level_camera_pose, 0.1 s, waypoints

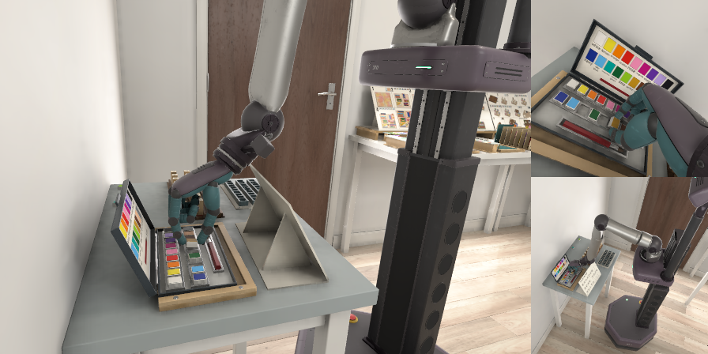R -113 265 522, -4 99 -14, -95 -8 -30, 8, tips 14 30 124, 15 61 125, 7 43 71, -10 41 64, -21 39 58. Base. Camera 300, 2 28 96, 100 -5 0
R472566380496599486405492470008t500500500i500500500m500500500r500500500l500500500 B500500500

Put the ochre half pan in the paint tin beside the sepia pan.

R472568381498600492404496473004t500502500i500499500
